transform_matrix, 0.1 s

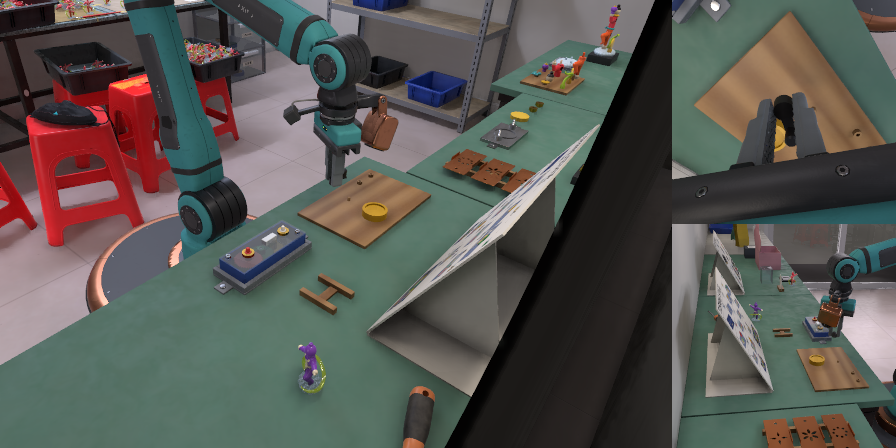R 412 -104 91, 1 1 -100, -69 72 0, 17. Camera 668 -917 570, -24 79 -57, 94 33 6
matrix: -0.719 -0.695 0.008 0.412 -0.694 0.719 0.009 -0.104 -0.012 0.001 -1.000 0.091; gripper: 0.017

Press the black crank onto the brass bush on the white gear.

matrix: -0.559 -0.829 0.003 0.394 -0.829 0.559 -0.002 -0.164 0.000 -0.004 -1.000 0.091; gripper: 0.000
